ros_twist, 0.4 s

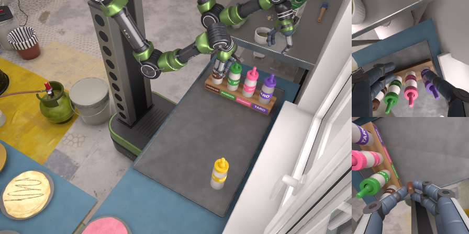R 511 -27 247, 0 0 -100, -18 -98 0, 4, tips 0 -12 145, 12 12 147, -12 7 145. L 637 237 265, 0 0 -100, 93 -37 0, 57, tips 0 38 145, 12 -37 146, -12 -36 147. Base. Camera 892 -894 1137, -36 49 -79, 81 59 -1

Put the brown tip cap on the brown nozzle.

right_twist: {linear: {x: -0.020, y: 0.028, z: -0.002}, angular: {x: 0.00, y: 0.00, z: 0.00}}
right_gripper: {position: 0.000}
right_thumb: {thumb_x: 0.000, thumb_y: 0.000, thumb_z: 0.000}
right_index: {index_x: 0.000, index_y: 0.000, index_z: 0.000}
right_middle: {middle_x: 0.000, middle_y: 0.000, middle_z: 0.000}
left_twist: {linear: {x: 0.000, y: 0.000, z: 0.000}, angular: {x: 0.00, y: 0.00, z: 0.00}}
left_gripper: {position: 0.058}
left_thumb: {thumb_x: 0.000, thumb_y: 0.000, thumb_z: 0.000}
left_index: {index_x: 0.000, index_y: 0.000, index_z: 0.000}
left_middle: {middle_x: 0.000, middle_y: 0.000, middle_z: 0.000}
cmd_vel: {linear: {x: 0.000, y: 0.000}, angular: {z: 0.000}}
